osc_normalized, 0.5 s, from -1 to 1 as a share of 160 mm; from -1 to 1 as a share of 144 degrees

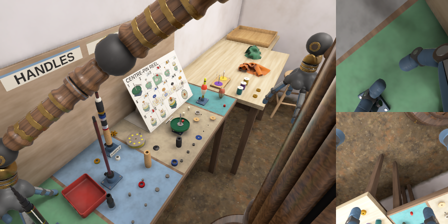R 505 7 185, 0 0 -100, 0 100 0, 195, tips 0 -110 179, 109 0 179, 0 109 179, -109 0 179. L -265 866 46, -31 4 -95, 12 99 0, 39, tips 0 29 163, 146 0 157, 0 -29 163, -150 0 153. Base. Camera -391 301 764, 74 24 -63, 31 -95 0

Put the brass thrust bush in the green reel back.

[0.000, 0.000, 0.000, 0.000, 0.000, 0.000, -1.00, 0.000, 0.000, 0.000, 0.000, 0.000, 0.000, 0.000, 0.000, 0.000, 0.000, 0.000, 0.000, -0.243, 0.039, 0.000, 0.000, 0.000, 0.000, 0.60, 0.000, 0.000, 0.000, 0.000, 0.000, 0.000, 0.000, 0.000, 0.000, -0.026, 0.000, -0.026, 0.000, 0.000, 0.000]
